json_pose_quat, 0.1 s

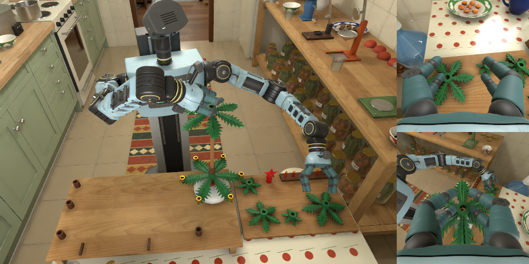R 479 78 483, -26 78 -57, 95 32 0, 19, tips 19 -17 131, 19 18 131, -19 18 132, -19 -18 131. L 625 438 124, 78 -27 -57, -32 -95 1, 72, tips 19 44 131, 19 -44 131, -19 -45 131, -19 44 131. Base. Camera 1089 -117 948, -72 18 -67, 26 97 -2
{"right": {"position": [0.479, 0.078, 0.483], "rotation": [0.375, -0.518, -0.721, -0.269], "gripper": 0.019, "thumb": [0.019, -0.017, 0.131], "index": [0.019, 0.018, 0.131], "middle": [-0.019, 0.018, 0.132], "ring": [-0.019, -0.018, 0.131]}, "left": {"position": [0.625, 0.438, 0.124], "rotation": [0.079, 0.875, -0.141, 0.457], "gripper": 0.072, "thumb": [0.019, 0.044, 0.131], "index": [0.019, -0.044, 0.131], "middle": [-0.019, -0.045, 0.131], "ring": [-0.019, 0.044, 0.131]}, "base": [0.000, 0.000, 0.000]}

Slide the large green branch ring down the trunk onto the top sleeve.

{"right": {"rotation": [0.375, -0.518, -0.720, -0.270], "index": [0.019, 0.017, 0.131], "middle": [-0.019, 0.007, 0.128], "ring": [-0.019, -0.008, 0.128]}, "left": {"position": [0.651, 0.473, 0.098], "rotation": [0.049, 0.882, -0.092, 0.459], "index": [0.019, -0.045, 0.131], "middle": [-0.019, -0.045, 0.130], "ring": [-0.019, 0.045, 0.131]}}
